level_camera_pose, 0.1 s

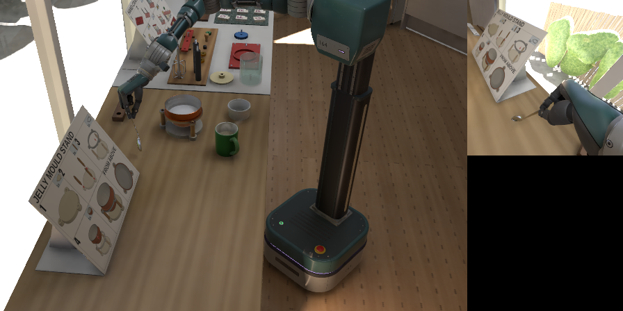R -329 1037 1497, -2 92 -39, -87 -21 -45, 0, tips 15 41 125, 17 53 126, 6 45 62, -10 43 56, -22 42 51. Base. Camera 1168, 1 63 78, 100 -2 0
R418759624498592461413479455000t500500500i500500500m500500500r500500500l500500500 B500500500

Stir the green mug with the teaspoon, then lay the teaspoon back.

R416765625501593463412483455000t504517493i504480491
